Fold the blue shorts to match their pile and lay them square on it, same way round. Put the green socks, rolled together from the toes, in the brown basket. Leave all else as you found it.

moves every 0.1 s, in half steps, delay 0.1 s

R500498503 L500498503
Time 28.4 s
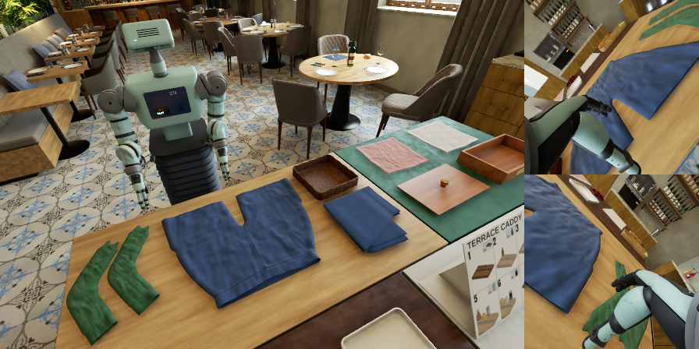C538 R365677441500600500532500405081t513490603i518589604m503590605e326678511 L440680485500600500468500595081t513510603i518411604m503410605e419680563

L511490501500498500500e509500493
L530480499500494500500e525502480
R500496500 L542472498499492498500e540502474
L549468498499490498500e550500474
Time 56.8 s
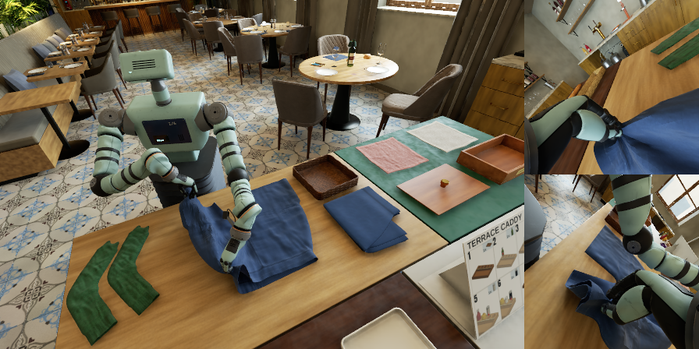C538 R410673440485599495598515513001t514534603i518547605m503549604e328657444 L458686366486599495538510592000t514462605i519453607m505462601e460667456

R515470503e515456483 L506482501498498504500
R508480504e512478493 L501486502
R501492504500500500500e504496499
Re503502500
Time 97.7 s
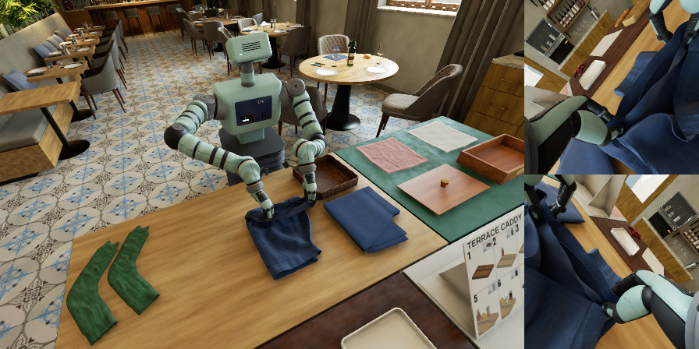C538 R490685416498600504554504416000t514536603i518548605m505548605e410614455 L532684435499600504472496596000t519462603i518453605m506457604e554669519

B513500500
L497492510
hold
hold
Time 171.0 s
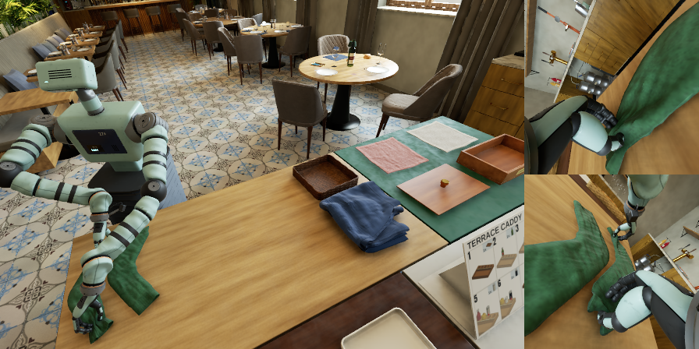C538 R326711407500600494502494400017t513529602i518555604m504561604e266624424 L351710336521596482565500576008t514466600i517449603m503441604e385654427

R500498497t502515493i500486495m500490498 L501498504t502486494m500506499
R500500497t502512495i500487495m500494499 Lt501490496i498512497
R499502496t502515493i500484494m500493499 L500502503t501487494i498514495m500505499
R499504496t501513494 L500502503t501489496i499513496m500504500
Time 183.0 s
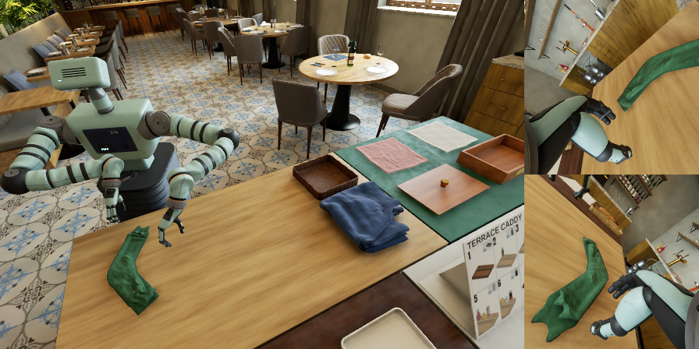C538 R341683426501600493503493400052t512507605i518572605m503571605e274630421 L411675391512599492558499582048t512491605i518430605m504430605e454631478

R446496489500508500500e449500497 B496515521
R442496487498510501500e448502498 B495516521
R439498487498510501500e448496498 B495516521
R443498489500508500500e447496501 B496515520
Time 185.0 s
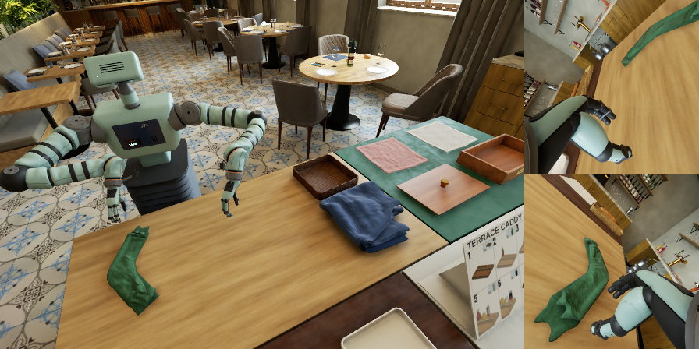C538 R342683426500600493503493400052t512507605i518572605m503571605e277626419 L457675421513599495539500592048t512491605i518430605m504430605e481631515

hold
R506506501
R513516497499502498500
R515522496497504500500
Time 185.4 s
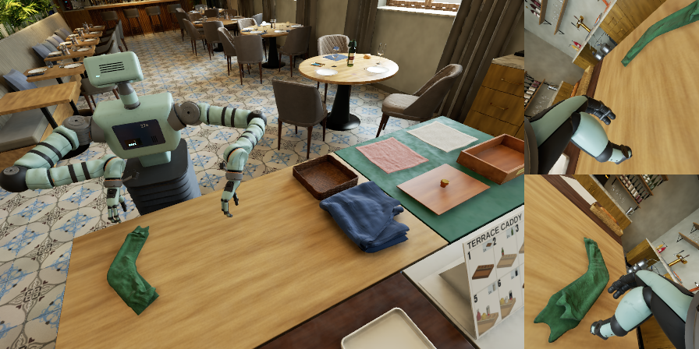C538 R343684426500600493502493400052t512507605i518572605m503571605e278628419 L457675421513599495539500592048t512491605i518430605m504430605e481631515

R516524498
R516526498497504500500
R514526499
R512528503499502498500
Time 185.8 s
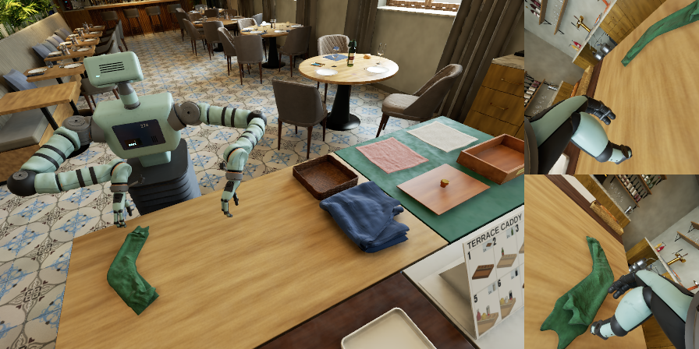C538 R347691425500600491500491400052t512507605i518572605m503571605e284633419 L457676421513599495539499592048t512491605i518430605m504430605e481631515

R511530504499504498500e510552510
R511530504497504500500e502568516
R508530504497504500500e502564519
R505530506i500499500e504546515
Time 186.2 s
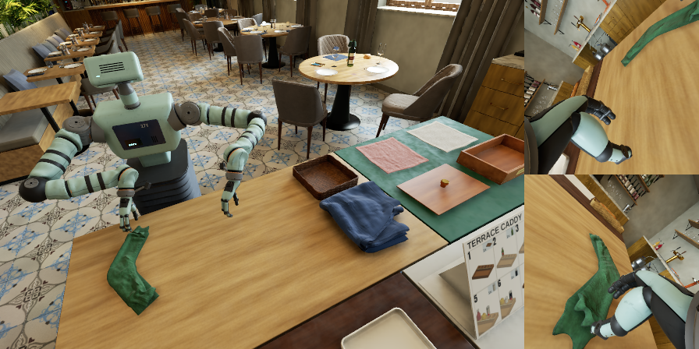C538 R350698425500600490497490401052t512507605i518572605m503571605e285645422 L457675421513599495539500592048t512491605i518430605m504430605e481631515

R503530508
R502526509
R499524511
R497524515e500528513
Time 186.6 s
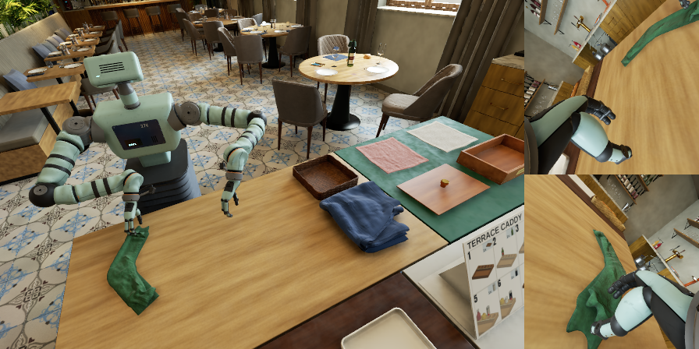C538 R351704426500599490496490401051t512507605i518571605m503571605e286649423 L457675421513599495539499592048t512491605i518430605m504430605e481631515

R497518512e498530514
R496508508
R498502504
hold
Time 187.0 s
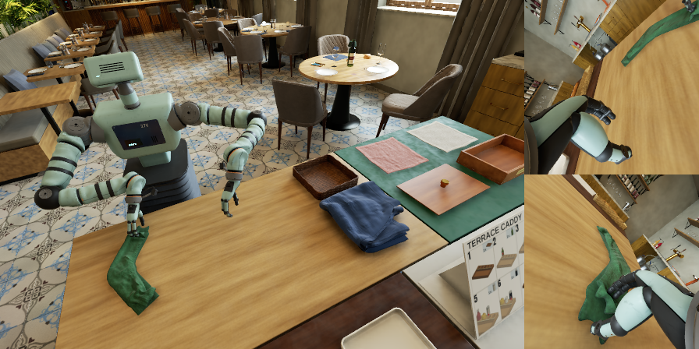C538 R351708429500599490496490401051t512507605i518571605m503571605e285655425 L456675421513599495539499592048t512491605i518430605m504430605e481631515

hold
hold
R497498502
R497500502
R498502501
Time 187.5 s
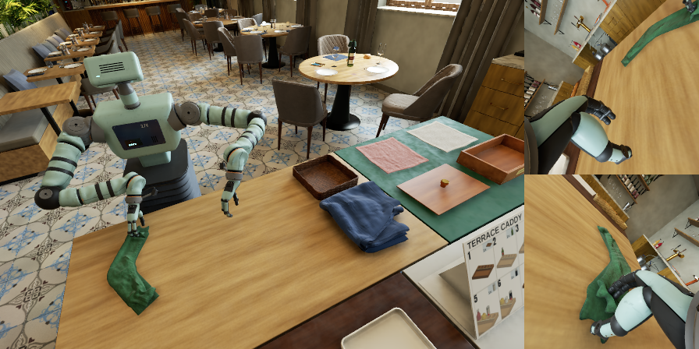C538 R351709429500599490496490401051t512507605i518571605m503571605e285655425 L457675421513599495539499592048t512491605i518430605m504430605e481631515

hold
R498500501
R498502501
R497502502
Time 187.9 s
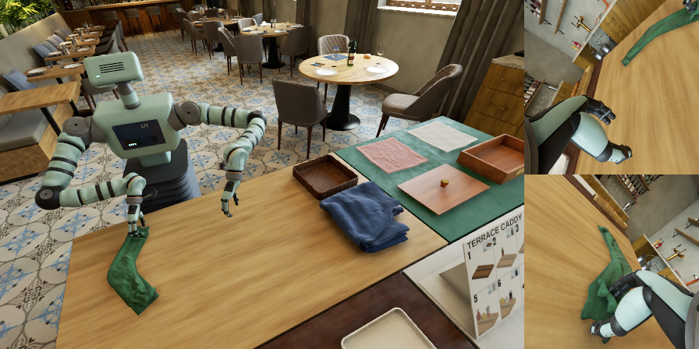C538 R351709428500599490496490401051t512507605i518571605m503571605e285655426 L457675421513599495539499592048t512491605i518430605m504430605e481631515

R497500502
hold
R497502500
hold
R498500501
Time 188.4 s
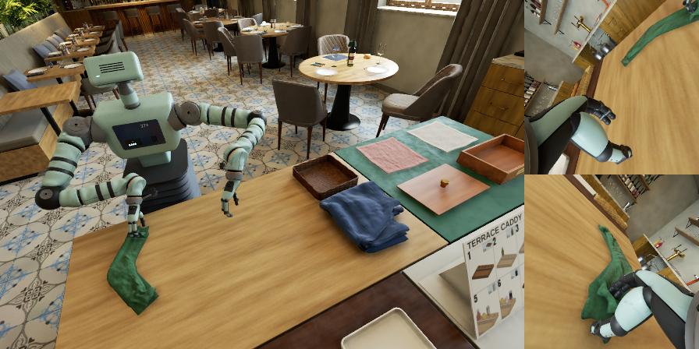C538 R351710428500600490496490401051t512507605i518571605m503571605e285655426 L457676421513599495539499592048t512491605i518430605m504430605e481631515

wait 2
Rt500502500i500498500m500497500
R497500500t501504500i500497500m500499500
Rt501513499i500492500m501496500
R498500497t502525496i500485498m501492499
R496500495t502529493i499482496m500489498
R498498497t502525492i499482495m500487497
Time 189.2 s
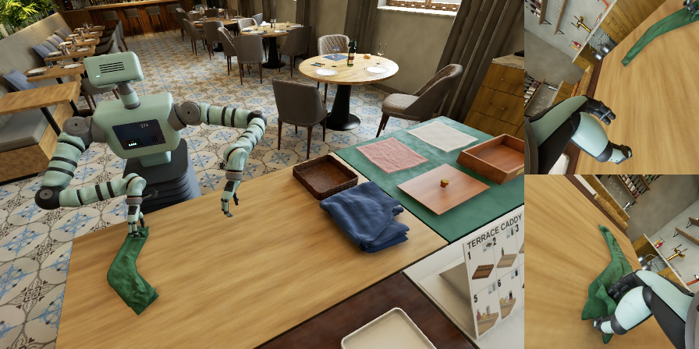C538 R351710428500600490496490401033t513519604i518562605m504567605e285655426 L457675421513599495539500592048t512491605i518430605m504430605e481631515

R499498498t499489503i500505502m500500501
R499498498t498481506m500502502
R499500498t498484505i501507503m500501502
R498500497t499495501m500497501
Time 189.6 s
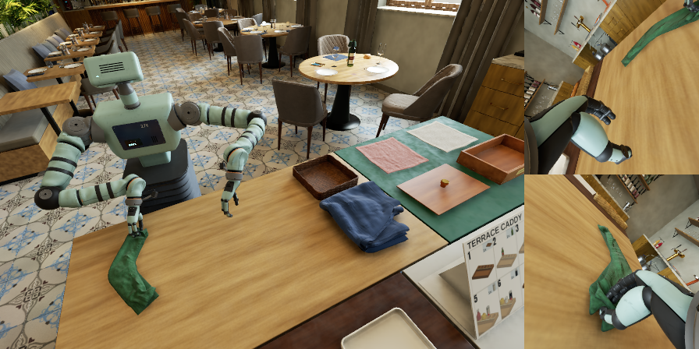C538 R351710427500599490496490401021t513525603i517557605m504560605e285655426 L457675421513599495539500592048t512491605i518430605m504430605e481631515

R496502498t500500501i500498500m500498500
R496502498t500502500
R496502498t500511497i500493498m500497499
R498502497t502524491i500485495m500493497
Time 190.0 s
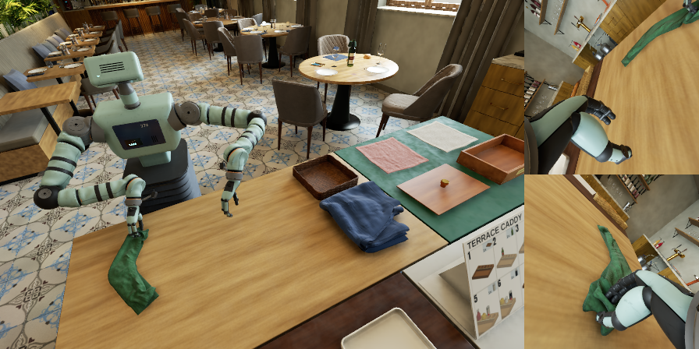C538 R351710426500599490496490401024t513522605i518557605m504558605e285654425 L457675422513599495539500592048t512491605i518430605m504430605e481631515

R498500497t504533484i499479491m500489496
R499498498t504527486i499482492m500490497
R499500498i499483492
R497500500t504523487i500481492m500494498
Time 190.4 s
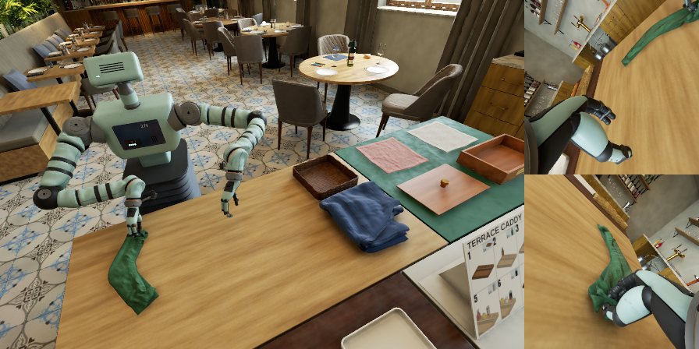C538 R351710425500599490496490401000t513537600i517550603m503550603e284654425 L457676421513599495539499592048t512491605i518430605m504430605e481631515

R496500498t503524486i498480491m500493497
R498500497t503524486m500491497
R498500497i496480491
R498500497t505525485i498479490m501491497
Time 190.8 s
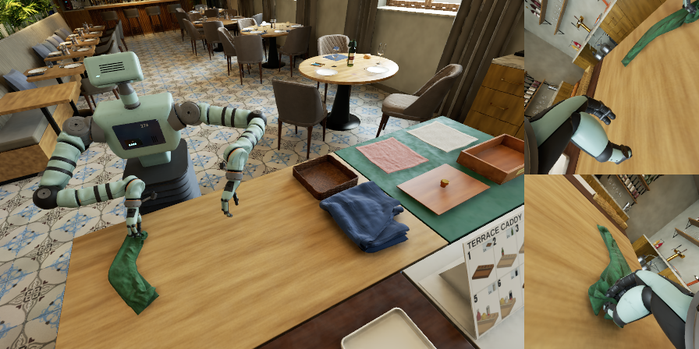C538 R351710425500599490496490401000t512539601i519549604m503550603e284654425 L457675422513599495539500592048t512491605i518430605m504430605e481631515

R498502497i498478489m501491496
R498502497t505527484m501490496
R495500496i498478489
hold
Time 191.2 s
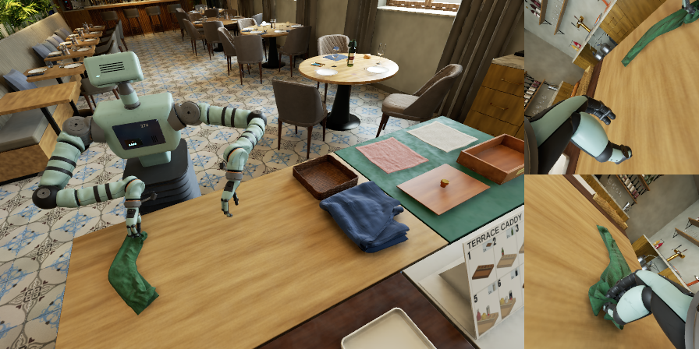C538 R351710424500599490496490401000t512538601i518549604m502549604e284654425 L457675422513599495539500592048t512491605i518430605m504430605e481631515

R497502500i498477488
hold
Rt505527483
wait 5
R498496497506502501500 L496496511500498500500
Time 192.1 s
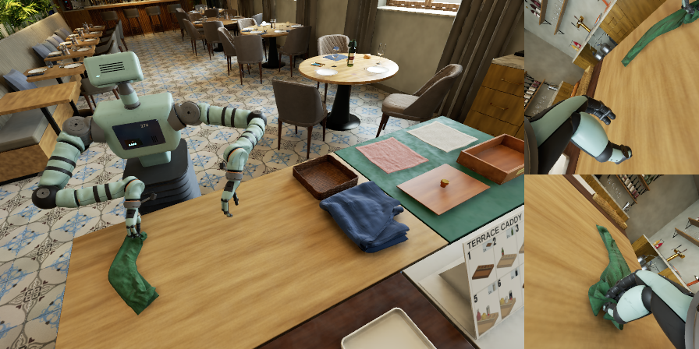C538 R351710424500599490496490401000t512538602i518548605m502549604e284654425 L457675422513599495539500592048t512491605i518430605m504430605e481631515

R496492495513502500500 L495494519501496502500
R496488495517500499500 L497492525500494503500
R498484494519500498500 L496492528500494503500
R498482494520500500500 L495492529501494502500
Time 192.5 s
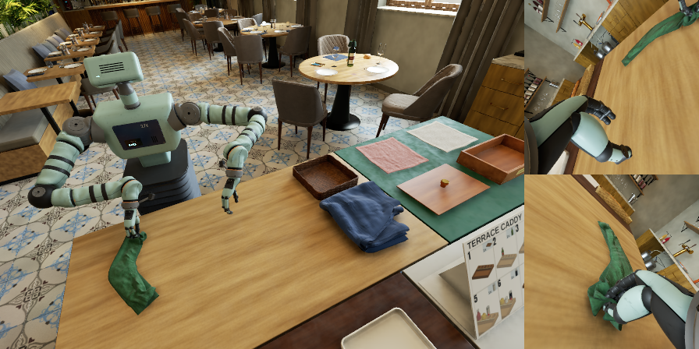C538 R351709423500600500496500400000t512538602i518548605m502549604e282651424 L456675425512599495536500593048t512491605i518430605m504430605e481629518

R499484496520500500500m502490495 L493492531501494502500
R498486494520500500500 L495492532500494503500
R497486492522500498500 L496492534500494503500
R497486492523500497500 L496492534501494502500
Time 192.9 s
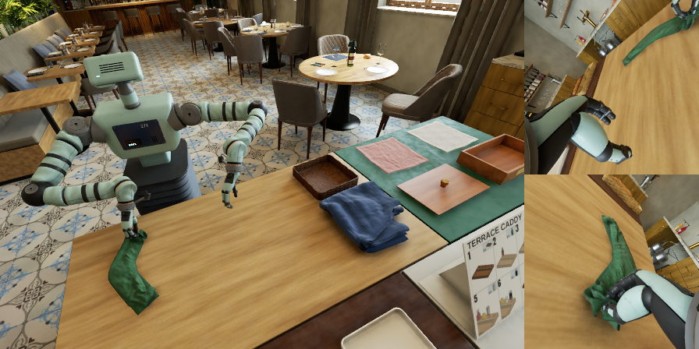C538 R351706421500599517495517402000t512538602i518548605m504549604e279647423 L455674433510599496531501595048t512491605i518430605m504430605e482622526

R498488491524500499500i498477488m500489495 L494492535502492503500
R498490491524500499500 L494490535501492504500
R498490491524500499500 L495490536500492503500
R497490490524500499500t506528483 L495492536501492502500
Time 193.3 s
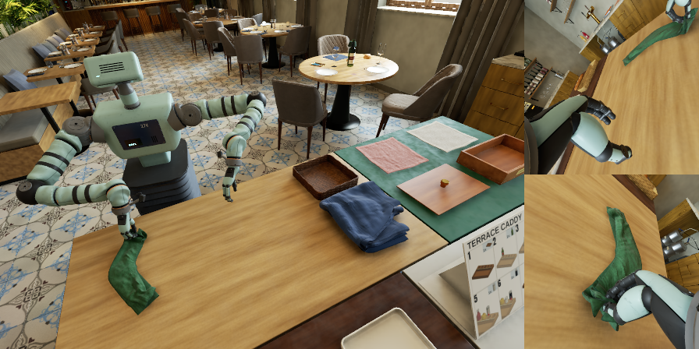C538 R351704420501594535496535407000t512538602i518548605m504549604e277644423 L455672440508600497525501597048t512491605i518430605m504430605e480612532

R497490490524500499500 L494492538502492503500
R495494491524500499500t506528482i498476488 L494492538501492504500
R497494490524500499500 L494492538501492504500
R497496490524500499500t506529482 L494492538502494503500
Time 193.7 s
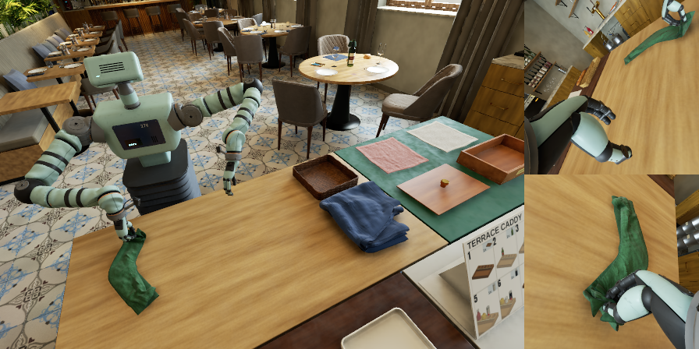C538 R351702418502585553496553415000t512538602i518548605m504549604e276643422 L454671448506600498519501598048t512491605i518430605m504430605e476598536

R497498490524500499500m500489494 L497490538501494502500
R497500490523500497500 L495490536500492503500
R497502490522500498500i497475487m501488494 L494492535500492503500
R499502488522500498500t506530481 L494492535502492503500
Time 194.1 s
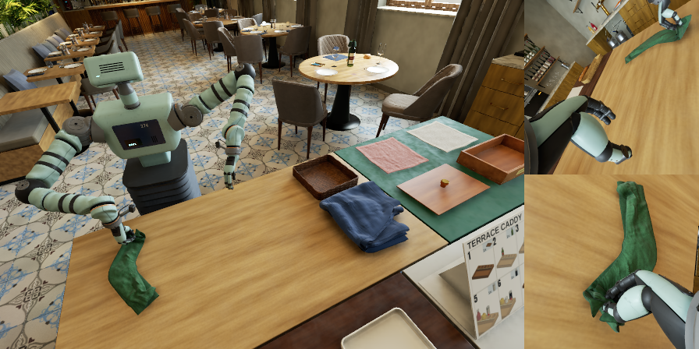C538 R350702416503575566497566425000t512538602i518548605m503549604e277644422 L453670455504600498515501599048t512491605i518430605m504430605e470586538

R499502488522500498500 L496492534502494503500
R497504490520500500500 L496492534501494502500
R497504490520500500500 L495494532501494502500
R497504490520500500500 L495494529500494503500
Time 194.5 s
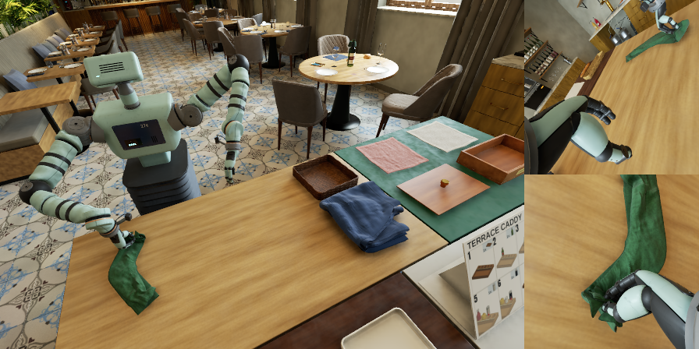C538 R350703414503563577497577437000t513537603i519547605m505548605e280645422 L453669462502600500509500600048t512491605i518430605m504430605e464578540

R497506490517500499500 L496494528500494503500
R497506490516500498500 L495494526501494502500
R499504493514500499500 L496494524501496502500
L495496514501498502500
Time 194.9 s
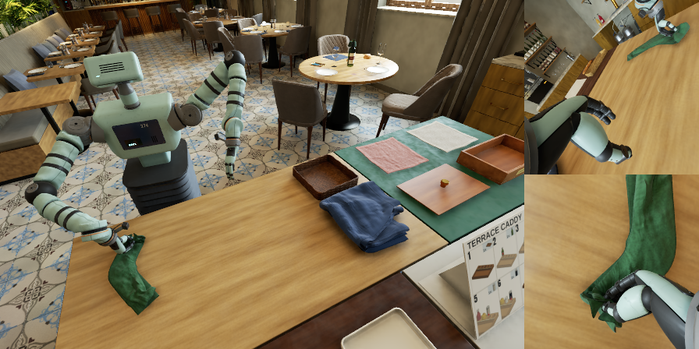C538 R350705411503551586498586449000t513537603i519547605m505548605e285647422 L452668468500600500505500600048t512491605i518430605m504430605e459573545

R497498500502500499500 L496498505
hold
R498498501500500500500
hold
